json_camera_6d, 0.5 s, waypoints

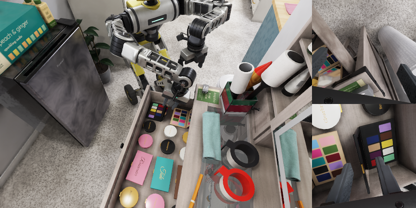R 62 5 803, -25 50 83, -93 -35 -7, 36. L 163 -165 802, 1 56 83, 86 -42 28, 110. Camera 1397, -1 -56 -83
{"right": {"position": [0.062, 0.005, 0.803], "rotation": [-0.258, 0.791, -0.555, -0.932, -0.354, -0.072], "gripper": 0.036}, "left": {"position": [0.163, -0.165, 0.802], "rotation": [-0.502, -0.711, 0.491, 0.865, -0.420, 0.275], "gripper": 0.110}}

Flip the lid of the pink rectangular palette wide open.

{"right": {"position": [0.012, 0.064, 0.715], "rotation": [-0.225, 0.554, -0.801, -0.932, -0.362, 0.011], "gripper": 0.036}, "left": {"position": [0.163, -0.165, 0.802], "rotation": [-0.502, -0.711, 0.491, 0.865, -0.420, 0.275], "gripper": 0.110}}
